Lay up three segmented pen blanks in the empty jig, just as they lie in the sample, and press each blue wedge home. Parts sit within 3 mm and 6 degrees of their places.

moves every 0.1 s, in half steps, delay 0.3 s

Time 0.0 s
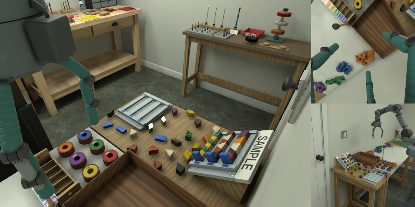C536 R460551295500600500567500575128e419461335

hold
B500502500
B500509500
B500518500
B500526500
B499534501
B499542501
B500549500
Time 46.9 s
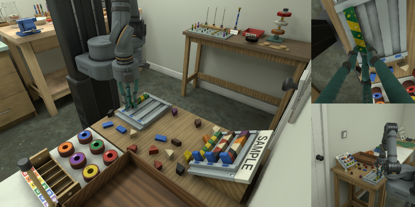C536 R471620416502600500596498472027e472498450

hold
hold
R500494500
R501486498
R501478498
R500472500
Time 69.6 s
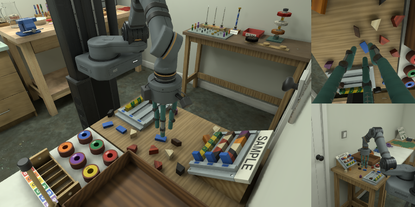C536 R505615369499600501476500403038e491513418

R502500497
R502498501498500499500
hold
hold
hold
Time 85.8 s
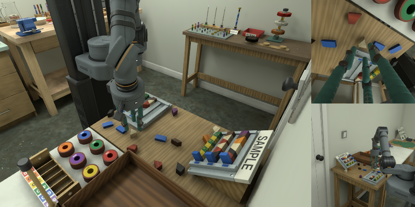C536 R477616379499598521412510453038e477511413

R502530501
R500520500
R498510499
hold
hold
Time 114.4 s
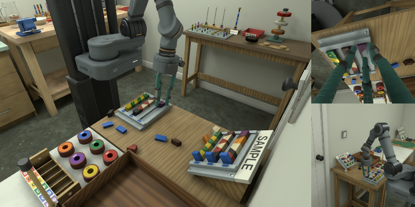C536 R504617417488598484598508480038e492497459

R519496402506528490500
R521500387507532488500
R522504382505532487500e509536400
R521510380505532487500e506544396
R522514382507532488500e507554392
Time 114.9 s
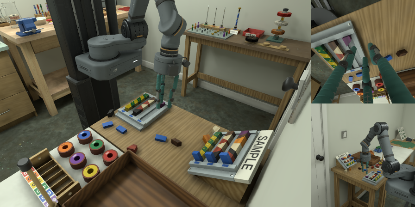C536 R506612403491599489594505467038e492498449

R520518393506530490500e504550400
R514522418505524491500e500542423
R509516450501514494500
R505506480499506497500
hold
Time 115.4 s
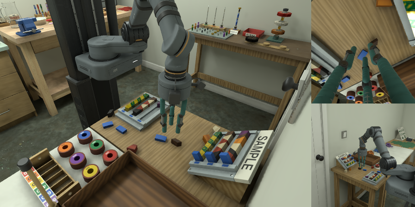C536 R512615371498600498580500440038e495511420

hold
hold
R499516502498500499500
R499530502
R501528503
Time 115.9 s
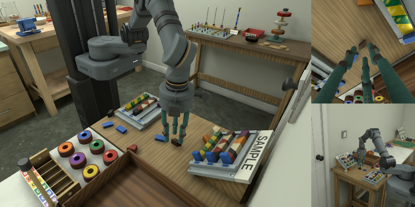C536 R513617365500600500576499435038e495515413

R500520500
hold
hold
hold
R500500500498500499485
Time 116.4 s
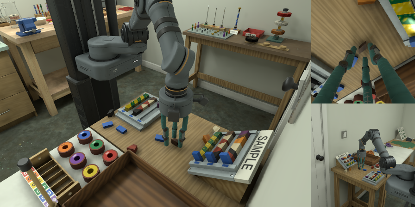C536 R513623365501600499576499435038e495517412

hold
R500500500500500500500
hold
hold
hold
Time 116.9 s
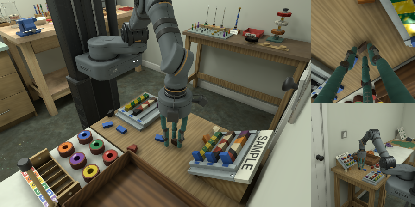C536 R513623365501600498576498435031e495517413

R500494500500500500495
R500480500
R500466500
R500456500
R496460511502494501500
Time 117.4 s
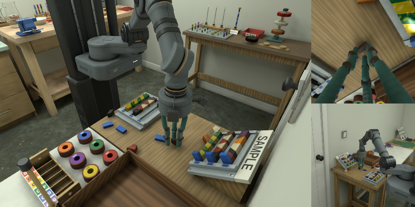C536 R513622365501600498576498435027e495517413

R491472534502486501500
R484482562500476500500
R474486590500466500500
R470488604502460501500
R469494605501458503500
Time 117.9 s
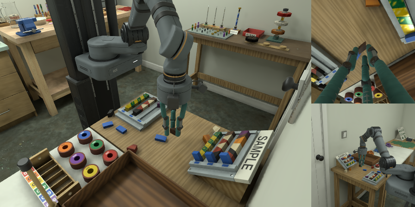C536 R512613370501600499581498441027e493511418

R468500607502458504500
R469504610503458502500
R473508596502462501500
R480512572502470501500
R488512544503482502500
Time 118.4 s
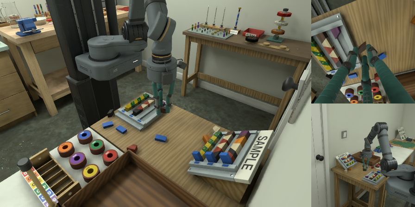C536 R503611398502600498597498475027e488499439

R494506517
R498502503
R500500500500500500500
hold
hold
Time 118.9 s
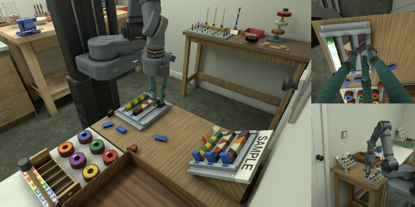C536 R499613412501600500600498494027e485495450

R501518498502500501500
R501532498503498499500
R502532497
R500524500
R502514504
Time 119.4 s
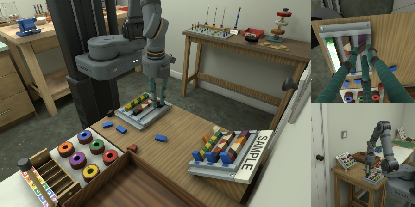C536 R500616412501600500600499494027e486496449

R505512503
R505504503
R503500502500500500500
hold
hold
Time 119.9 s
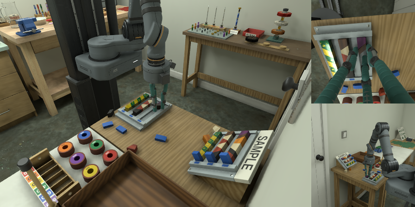C536 R500620412501600501600499495026e487498445

R502500501501500498511
hold
R502500501500500500500
hold
R498494499
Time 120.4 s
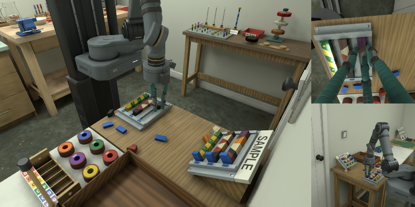C536 R500620412502600501600498495030e487499444

R498486499
R498478499498500499500
R498472499
R506474494500510500500
R520482482500530500500
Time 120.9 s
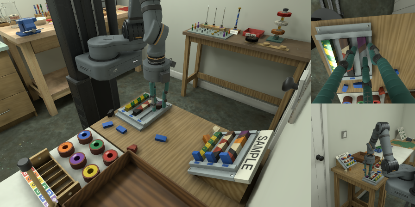C536 R500618412502600501600498495038e487498445

R537488466498554499500
R551490454497576498500
R561492448495588497500
R563494445494594494500
R563498445495594492500e529532483
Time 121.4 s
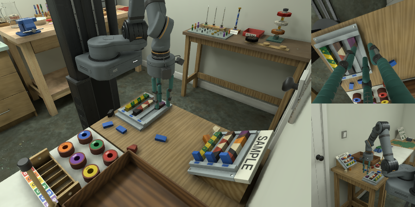C536 R506613407502600499594498465038e488497447

R563500445495594492500e533532476
R563502445496594491500e532532475
R563504442495594490500e533532473
R562506444496594488500
R563508445497594486500
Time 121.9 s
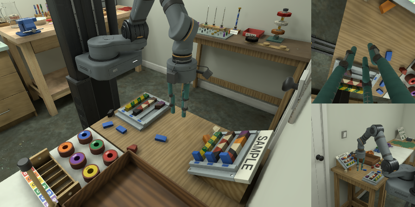C536 R523612392502600493532492406038e497504440

R555512451498582487500
R542512462497564489500
R526508476497540493500
R512504491498516496500
hold
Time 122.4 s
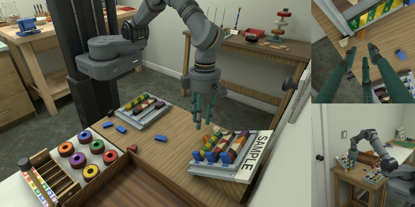C536 R539614377504599488451492413038e506514431

hold
R498500499500500500500
R500500500
hold
R500506500
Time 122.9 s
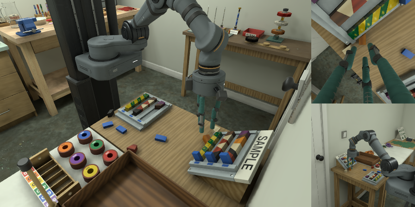C536 R542615375505599486441492420038e508517429

R498518499
R499526497
R503530495
R502528497
R502522497
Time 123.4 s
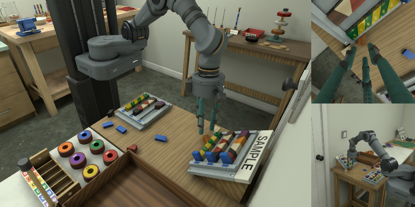C536 R541618375504599487441492420038e508518429

R501514498
hold
hold
hold
R500500500500500500486
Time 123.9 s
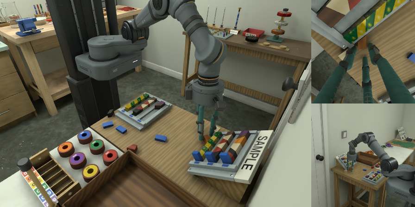C536 R542624374504599487441492420038e510521427

hold
hold
hold
hold
hold
R497498501500500500496
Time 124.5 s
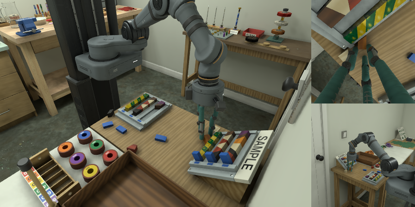C536 R542624374504599487441492420028e510521427

R495498504
R494492506
R497484505
R499474502
R500466500
R492468505502488501500
